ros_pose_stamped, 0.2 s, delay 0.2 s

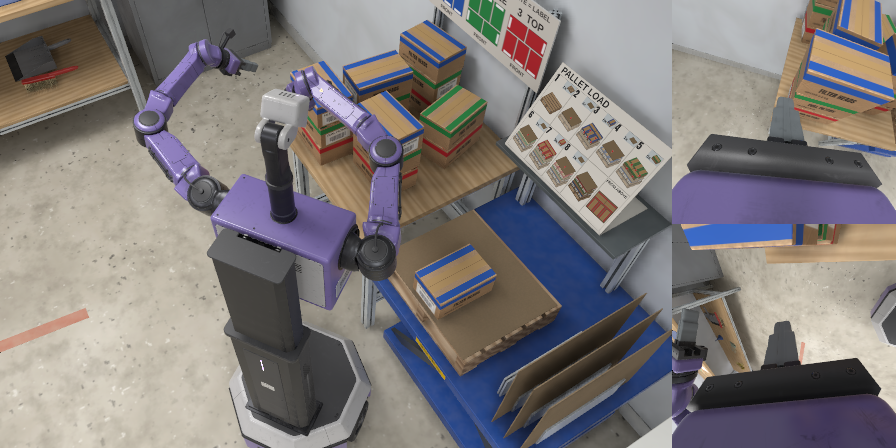R 532 233 332, 23 44 -87, -40 -77 -50, 0. L 664 453 332, 67 -42 -61, -51 -86 4, 0. Base. Camera -752 -533 1705, 54 26 -80, 42 -91 -2
right_pose: {position: {x: 0.5318, y: 0.2327, z: 0.3319}, orientation: {x: -0.939, y: 0.228, z: -0.064, w: 0.250}}
right_gripper: {position: 0.0000}
left_pose: {position: {x: 0.6637, y: 0.4525, z: 0.3317}, orientation: {x: 0.868, y: -0.226, z: 0.421, w: 0.133}}
left_gripper: {position: 0.0000}
base: {forward: 0.0000, left: 0.0000, turn_left: 0.000}

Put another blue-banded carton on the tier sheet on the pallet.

right_pose: {position: {x: 0.5319, y: 0.2324, z: 0.3322}, orientation: {x: -0.937, y: 0.231, z: -0.065, w: 0.253}}
left_pose: {position: {x: 0.6635, y: 0.4526, z: 0.3324}, orientation: {x: 0.868, y: -0.226, z: 0.421, w: 0.133}}
left_gripper: {position: 0.0005}
base: {forward: 0.0710, left: -0.0055, turn_left: -0.159}
